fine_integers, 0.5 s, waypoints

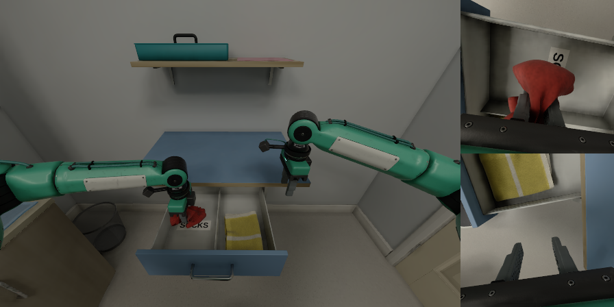R 527 -186 907, 0 0 -100, 100 -1 0, 45. L 506 162 776, -1 0 -100, 100 -1 -1, 18. Base. Head 0 33. Camera 144 0 1287, 83 0 -55, 0 -100 0
52657,-18601,90697,22294,22104,72,4460,50627,16163,77615,-22277,-22068,51,1789,0,0,0,-7,5792

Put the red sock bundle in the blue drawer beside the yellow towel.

52638,-18613,90655,22298,22108,66,4460,50558,16184,68716,-22288,-22084,57,1522,14,-4,0,-12,5801
